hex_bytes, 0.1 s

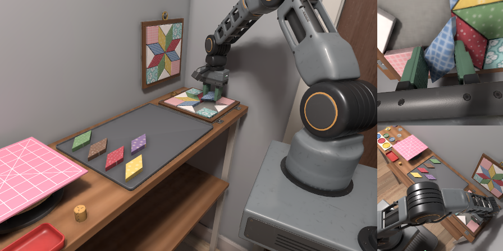R 118 376 962, 1 100 -1, -83 2 56, 38. Camera 409, 4 47 88, 100 -7 0

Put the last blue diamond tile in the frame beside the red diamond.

7FD8058038008008009D6
